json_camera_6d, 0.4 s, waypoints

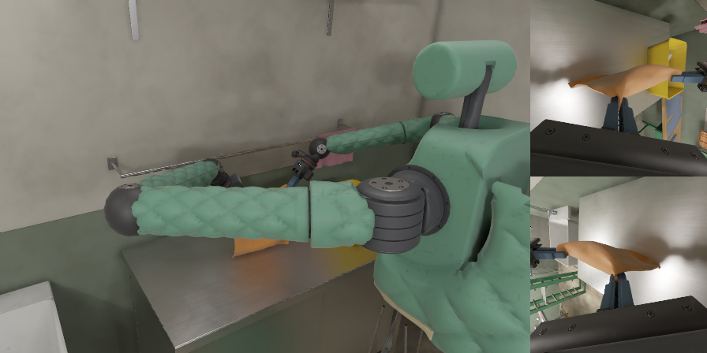R 94 52 1613, -60 80 6, 41 24 88, 3. L -91 95 1502, 46 55 70, 84 -53 -13, 4. Base. Camera 948, 3 -92 -40
{"right": {"position": [0.094, 0.052, 1.613], "rotation": [-0.685, -0.555, 0.472, 0.410, 0.241, 0.879], "gripper": 0.003}, "left": {"position": [-0.091, 0.095, 1.502], "rotation": [-0.302, -0.642, 0.704, 0.836, -0.534, -0.128], "gripper": 0.004}, "base": [0.000, 0.000, 0.000]}

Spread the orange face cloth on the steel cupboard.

{"right": {"position": [0.115, 0.101, 1.596], "rotation": [-0.695, -0.511, 0.506, 0.425, 0.275, 0.862], "gripper": 0.000}, "left": {"position": [-0.069, 0.143, 1.483], "rotation": [-0.313, -0.592, 0.743, 0.815, -0.569, -0.111], "gripper": 0.000}, "base": [0.000, 0.000, 0.000]}
